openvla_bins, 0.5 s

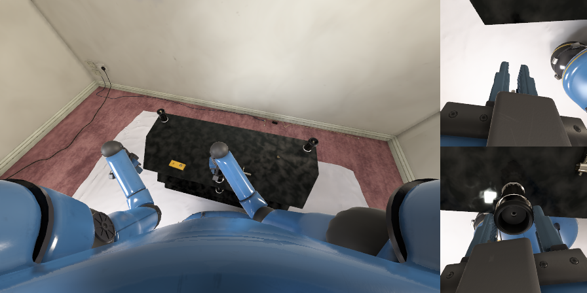R -4 133 807, 0 52 86, 100 -1 1, 56. L -450 129 806, 0 52 85, 88 40 -25, 16. Base. Head 0 58. Camera 1318, 0 -52 -85

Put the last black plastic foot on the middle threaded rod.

128 133 131 126 128 128 136 128 128 128 128 128 128 43 128 128 128 128 128
